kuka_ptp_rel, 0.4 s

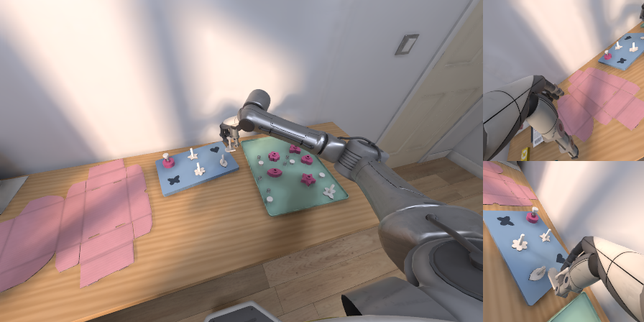R joints 54 42 -47 98 58 -67 20, 718 -128 112, -2 1 -100, 79 62 -1, 0, tips 18 39 122, 19 61 124, 7 48 70, -11 46 62. L joints -31 79 62 139 89 -86 33, 380 500 325, 0 0 -100, -100 0 0, 104, tips 9 10 133, 25 -112 135, 7 -113 135, -11 -113 131. Torso joints 653. Base. Head -15 44. Camera 133 -20 595, 69 -18 -70, -26 -97 0

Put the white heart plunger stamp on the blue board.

R: PTP_REL {A1 5.38, A2 -13.41, A3 -3.23, A4 -17.74, A5 -16.62, A6 -3.72, A7 21.33}
L: PTP_REL {A1 0.01, A2 0.02, A3 0.13, A4 0.14, A5 0.05, A6 -0.09, A7 0.14}
